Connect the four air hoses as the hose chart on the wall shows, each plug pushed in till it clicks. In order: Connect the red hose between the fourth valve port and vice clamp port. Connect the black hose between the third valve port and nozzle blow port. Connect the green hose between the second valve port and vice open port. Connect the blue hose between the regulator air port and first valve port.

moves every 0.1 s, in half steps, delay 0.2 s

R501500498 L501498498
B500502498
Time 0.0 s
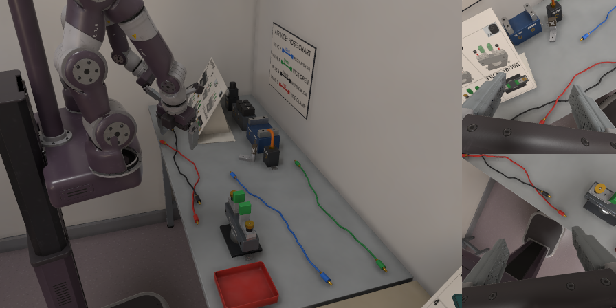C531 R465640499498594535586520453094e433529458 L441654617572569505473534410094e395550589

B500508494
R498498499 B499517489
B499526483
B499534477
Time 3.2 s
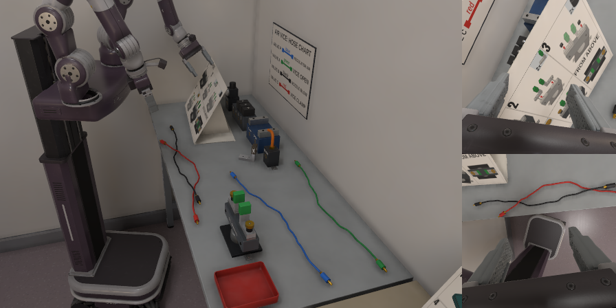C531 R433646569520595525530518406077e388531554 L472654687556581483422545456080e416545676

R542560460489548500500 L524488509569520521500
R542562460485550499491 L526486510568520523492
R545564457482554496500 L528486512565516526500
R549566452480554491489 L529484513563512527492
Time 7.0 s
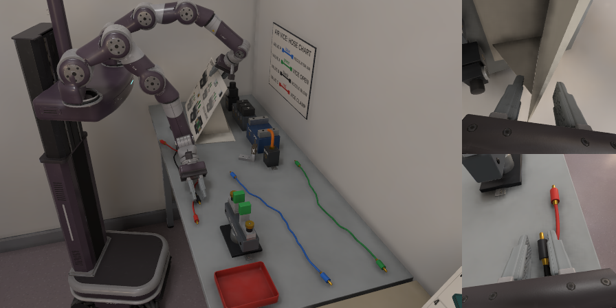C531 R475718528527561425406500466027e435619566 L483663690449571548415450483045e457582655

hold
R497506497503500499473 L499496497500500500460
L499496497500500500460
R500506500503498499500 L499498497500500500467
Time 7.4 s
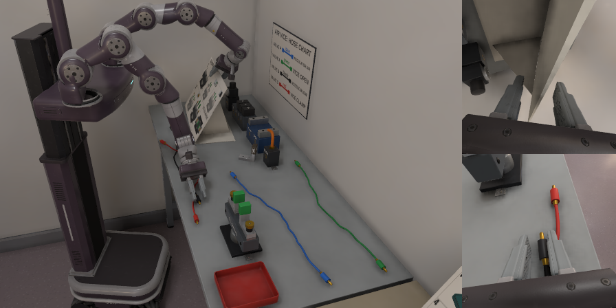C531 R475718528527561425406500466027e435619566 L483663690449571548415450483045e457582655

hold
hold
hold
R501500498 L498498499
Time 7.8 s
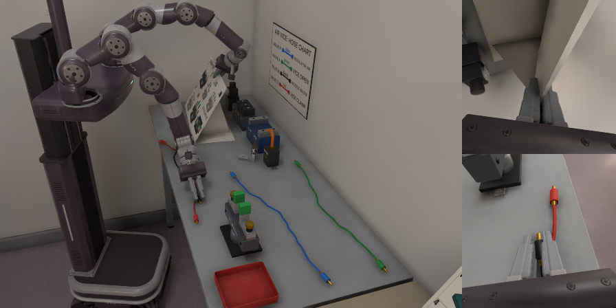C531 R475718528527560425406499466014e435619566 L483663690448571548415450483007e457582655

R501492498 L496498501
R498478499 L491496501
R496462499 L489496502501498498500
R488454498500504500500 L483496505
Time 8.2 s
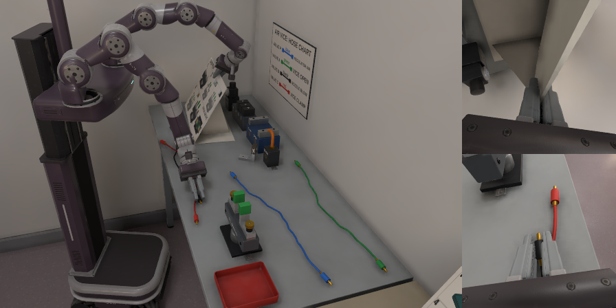C531 R476717528528561426406500465014e434617566 L483663690448571548415450483007e457582656

R481454495500508500500 L480496508500496500500
R470464494500512500500 L478496509500496500500
R463478491498514499500 L478498509500496500500
R459498489498514499500 L476498508500496500500
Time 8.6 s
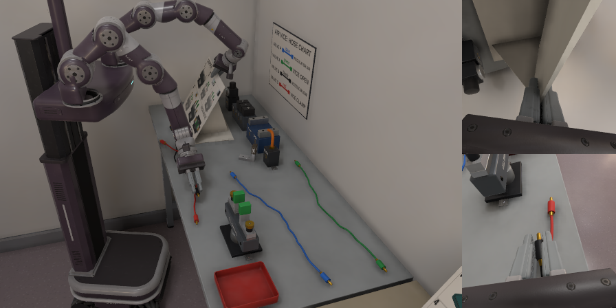C531 R472708527525562425405501469014e433608566 L480662691447571547415450480007e456579657

R458520491499514502500 L473498511500494500500
R467534492499512502500 L470498513500492500500
R478540496500508500500 L468498512500492500500
R488536498 L471498511500492500500
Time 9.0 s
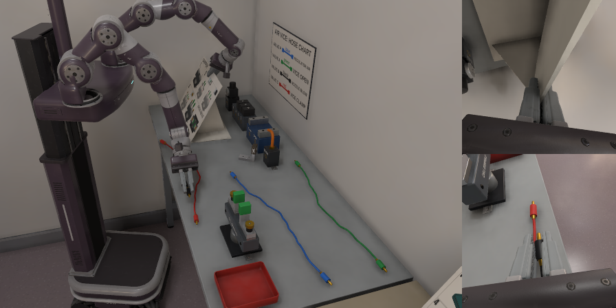C531 R464712525516561422402500479014e433611566 L474662694445571544416450476007e454577659

R494528500 L476498508
R496522499502500501500 L478498507500496500500
R498516499 L480498508500496500500
R498508499 L483498507
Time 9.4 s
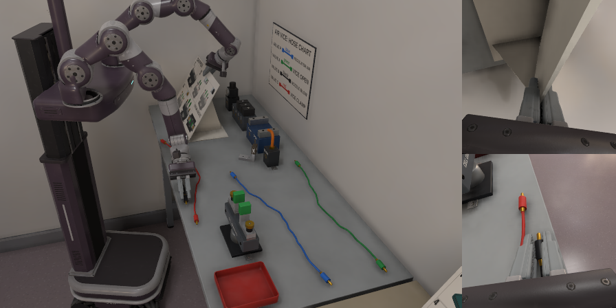C531 R463718525515561422402500480014e433617567 L469662696444571542417450473007e452574661

L488500504
R498504499 L493500502
L494500500500498500500
hold
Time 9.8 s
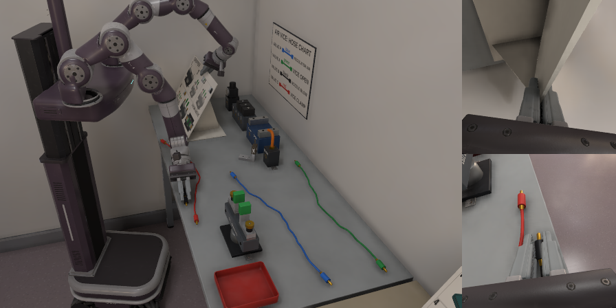C531 R463718525516560422402500480014e433618567 L467663697443571542418450473007e451574662

hold
hold
R499500497500500500500
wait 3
R498498499
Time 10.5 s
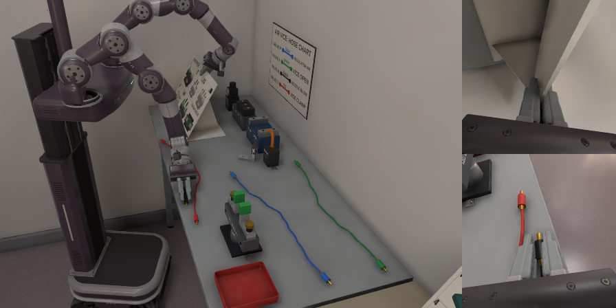C531 R463718525516560422402500480014e433618567 L467663697443571541418450472007e451574663

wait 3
R499500497500500500512 L498498499501500498537
hold
R498498499
hold
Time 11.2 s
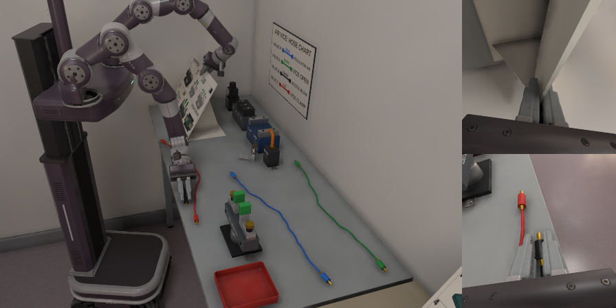C531 R463718525515560422402500480026e433618567 L467663697443571541418450472038e451574663

R498496499 L498494499
R496490499 L506478502
R496478499503500499500 L518460504
R496464499 L527444508
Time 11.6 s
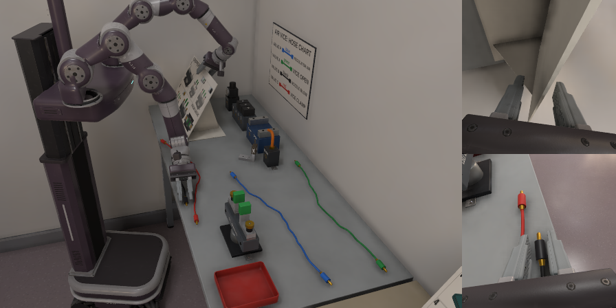C531 R463718525516560422402500480026e433617567 L467662698443571541418450472044e451573663

R498456499 L532434512
R498460499 L528440510
R498468499 L521454507
R499482497 L509476503
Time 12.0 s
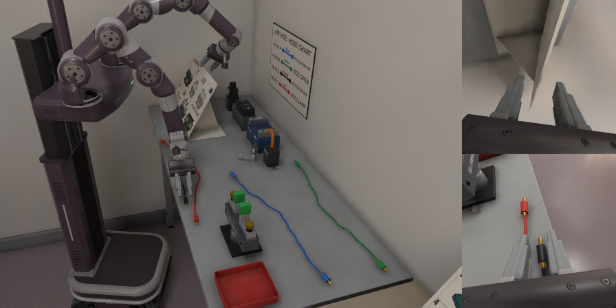C531 R463711525516561423402501480026e432609566 L473650700443571541418451472044e451570663

L502490501
hold
hold
hold
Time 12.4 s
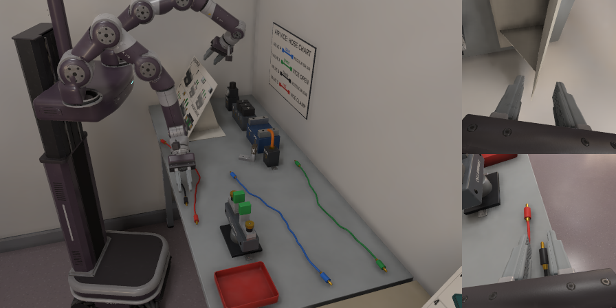C531 R463708525516561422402501480026e432607566 L476646700443571541418450472044e451570663

hold
R496498499
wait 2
R498494499
R498470499 L496492499
R498440499 L496484499
R499408497 L496476499499500497500
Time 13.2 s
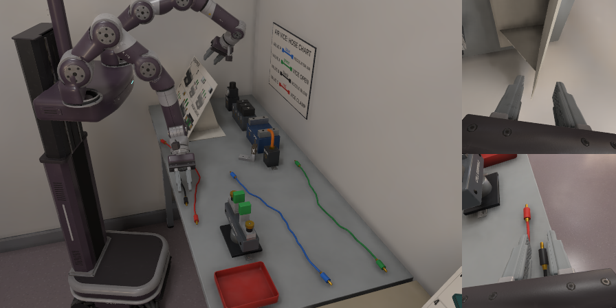C531 R463705525516561422402500480026e432605566 L476646700443571541418450472044e451570663

R499386497 L496472499498500495500
R497370497 L498470499498500495500
R497362497 L499468497499500496500
R499358496 L499468497499500496500
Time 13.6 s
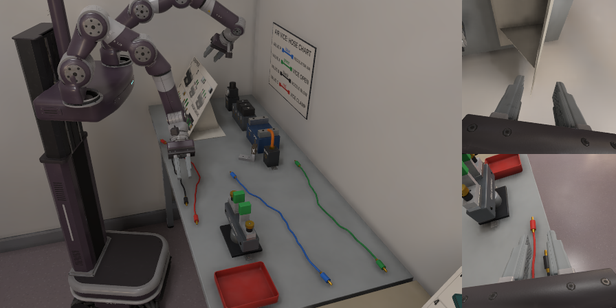C531 R463687525517562423402501480026e426585565 L476642700445573540417452473044e449566663

R499358496 L499468497499500496500
R499358496 L498468499499500497500
R499358496 L498466499501502498500
R499360496e459406489 L498466499505508498500e496492494
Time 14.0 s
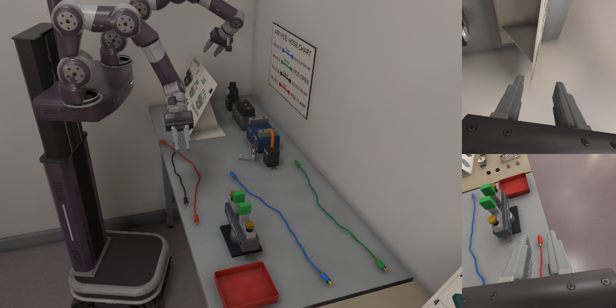C531 R463659525517562423402501479026e414563562 L476635700447575540415454473044e446562663

R500368494e486444497 L499468497515514495500e482472479
R504408489e486440493 L501478496529530489500e488480485
R506450483498502499500e502464494 L503486492540544485497
R507484481 L507492488543556481500
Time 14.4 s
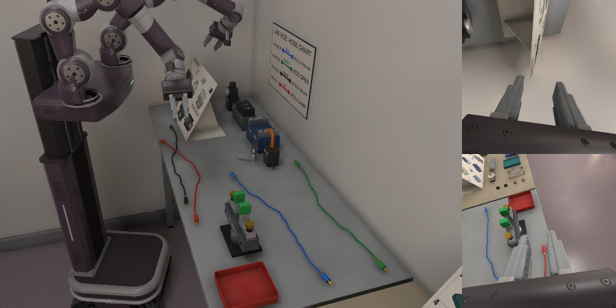C531 R464630525516561423402501480026e406546560 L476629701455572553411460478044e442557658

R508496484498502499503 L511494481541560481500
R507504486 L516498474535562481500
R509506486498500499500 L519502464528566480500
R509510486 L521506454523570485500
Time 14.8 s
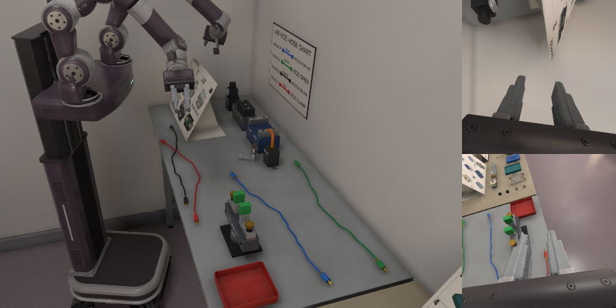C531 R465629521516561422402501481029e408545559 L478628698487557581404473503041e432550648

R507512486498500499500 L519508443517572487497
R508516484 L515512429510574491500
R508518484498500499503 L511518417506576496500
R508524484 L502524405501576504500
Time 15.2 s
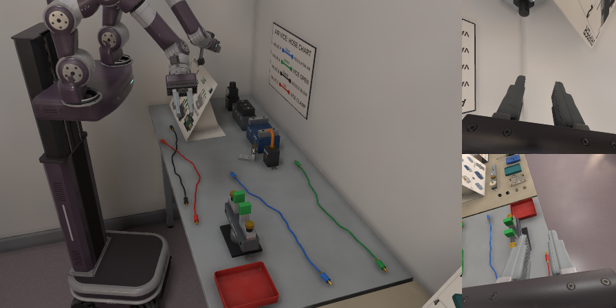C531 R468631518515560422402501481029e412547558 L483630688536543583414480547038e421548643

R509528482 L491530395496578511500
R509532482501502498500 L477536387493576521500
R508536484 L460544386489574530497
R506540483 L443548388490570539500
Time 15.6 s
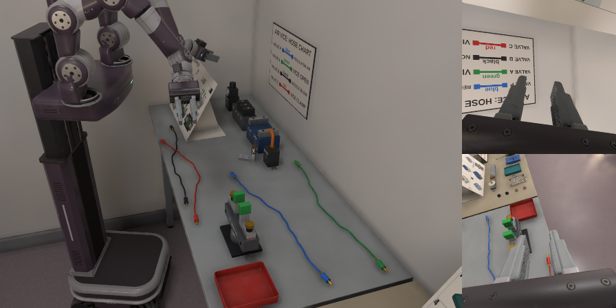C531 R470637515515560421402500482032e416551557 L483635667572546552453478585038e411546642

R506544483502498501500 L426552393490568545500
R506548483 L412556402494564553500
R504550482 L401558415498560559500
R506552483500500500500 L394560430503558563500
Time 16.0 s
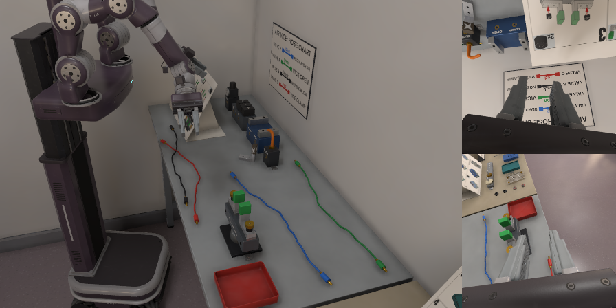C531 R472645511515560422402500482032e422557555 L470646644571570512505478598035e402542643

R505554485502500501500 L389560443507556564500
R505560485 L386564457516556563500
R503570486502500501500 L390572469519556558500
R502594488502500501500 L415594478517546547500
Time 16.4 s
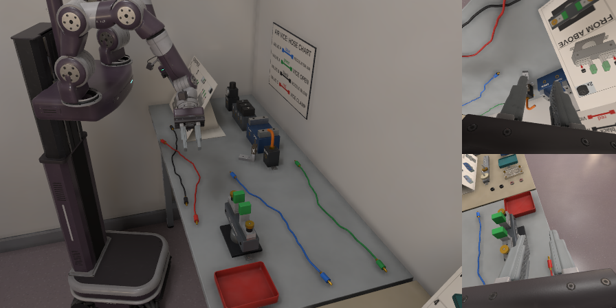C531 R473658507514561422402500483032e428565553 L444661630529595494556488582035e406540640

R503616492 L445614489513532534500
R498630499 L470628495510518520500
R497632503 L487628500505506510500
R494618504 L498614499501500504500
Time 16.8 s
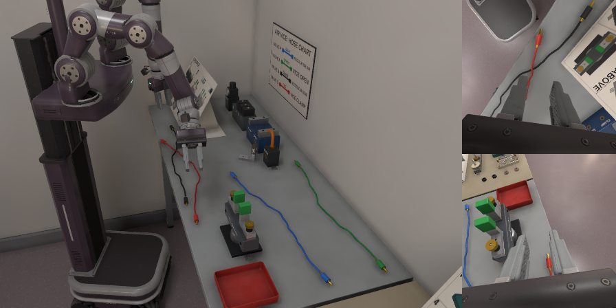C531 R474681505513562422401499483032e437584552 L430684628502600501576497565035e425557629

R496596505 L500594500499500504500
R497568503 L502568501499500502500
R497548503 L502546501500500500500
R499524504 L502524501
